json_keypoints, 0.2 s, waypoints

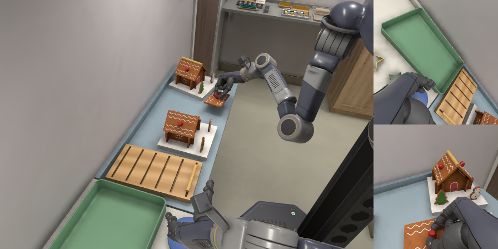R 415 -335 68, 44 42 -79, 61 -79 -9, 6, tips 15 30 124, 16 58 126, 6 44 66, -9 41 59, -21 41 54. L 491 315 225, 13 -92 -37, -66 -36 66, 96, tips 15 12 123, 21 -106 124, 4 -106 125, -13 -107 122, -28 -104 102. Base. Camera 492 633 722, 4 -75 -66, -99 -10 5
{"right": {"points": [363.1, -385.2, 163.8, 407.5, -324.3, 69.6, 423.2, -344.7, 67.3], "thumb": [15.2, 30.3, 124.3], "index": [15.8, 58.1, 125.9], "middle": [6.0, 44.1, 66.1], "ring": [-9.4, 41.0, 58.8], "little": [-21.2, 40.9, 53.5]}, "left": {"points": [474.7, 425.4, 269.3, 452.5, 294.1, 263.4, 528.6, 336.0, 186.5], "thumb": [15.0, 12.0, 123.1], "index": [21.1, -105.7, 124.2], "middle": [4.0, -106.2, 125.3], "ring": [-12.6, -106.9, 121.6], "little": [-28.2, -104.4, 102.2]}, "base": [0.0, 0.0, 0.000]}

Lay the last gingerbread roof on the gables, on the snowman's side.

{"right": {"points": [375.3, -361.9, 176.3, 427.4, -303.5, 84.8, 436.0, -321.1, 80.6], "thumb": [15.1, 36.9, 122.5], "index": [16.7, 51.8, 123.9], "middle": [5.9, 43.9, 66.6], "ring": [-9.5, 41.1, 58.6], "little": [-20.6, 40.9, 52.9]}, "left": {"points": [474.5, 425.5, 269.6, 452.0, 294.3, 263.5, 528.1, 336.1, 186.5]}, "base": [-0.4, 0.2, 0.000]}
